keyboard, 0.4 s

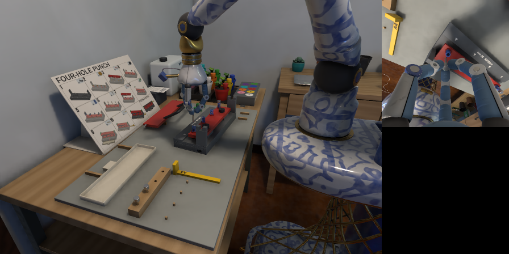R -1 298 720, 0 100 -1, 34 1 94, 8, tips 0 -11 146, 12 7 146, -10 6 146. Base. Camera 453, -1 45 89, 100 3 0

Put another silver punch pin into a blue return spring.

> d40 f1 w82 e4 x8
